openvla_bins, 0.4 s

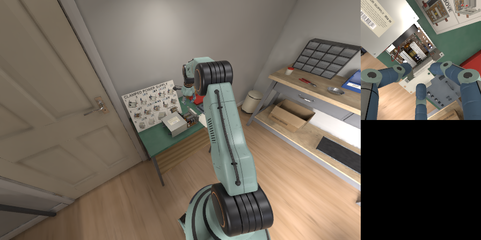R 50 -140 903, -1 58 81, 56 -67 49, 34, tips 0 -25 147, 22 12 146, -21 13 146. Base. Camera 769, 0 -68 -73

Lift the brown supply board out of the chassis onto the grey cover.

134 148 137 132 195 221 64 128 128 128 128 128 128 128 128 128 128 128 128
